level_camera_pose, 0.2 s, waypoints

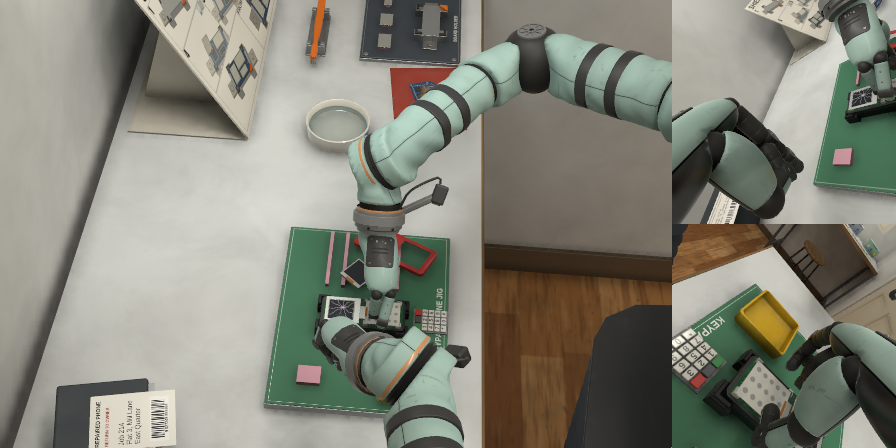R 75 1136 859, 0 100 0, -8 0 -100, 24, tips 13 14 90, 13 64 91, 5 37 62. L 16 1040 705, -12 98 17, 60 21 -77, 0, tips 18 -36 68, 15 -37 103, 5 -37 63. Base. Camera 1185, 1 75 66, 100 -1 0
R519784465500600500492500400024t500500500i500500500m500500500 L504760426488598517560521423000t500500500i500500500m500500500 B500500500

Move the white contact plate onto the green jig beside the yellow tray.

R519786465500600501492501400024 L504760426487598517560522423000t500499500i500499500m500501500
